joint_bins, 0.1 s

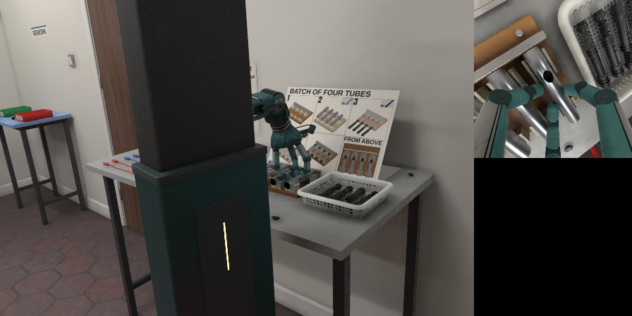R joints 87 12 82 10 -61 136, 75 -430 47, -29 -4 -96, -61 77 15, 32, tips 0 -25 152, 24 14 152, -18 10 150. Torso joints 788. Base. Camera -737 355 458, 78 -55 -29, -60 -80 -8

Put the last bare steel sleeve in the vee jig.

127 128 132 127 124 130 112 128 128 128 128 128 128 127 129 128 128 128 128 128
